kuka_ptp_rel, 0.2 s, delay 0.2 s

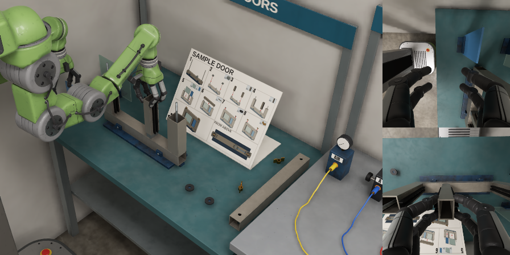R joints -7 0 63 50 120 147 37, 537 -139 979, -1 0 -100, -2 100 0, 24, tips 18 -20 145, 18 20 146, -18 20 145, -18 -20 145. L joints -10 -46 81 78 60 -147 -110, 377 145 962, 0 0 -100, 100 1 0, 57, tips 18 37 146, 18 -37 146, -18 -37 146, -18 36 146. Torso joints 778. Base. Camera -485 -1262 2121, 57 52 -64, 68 -74 1

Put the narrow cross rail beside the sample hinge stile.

R: PTP_REL {A1 0.29, A2 0.58, A3 -1.30, A4 0.05, A5 0.89, A6 -0.62, A7 0.33}
R: GRIP(9.3)
L: GRIP(57.5)
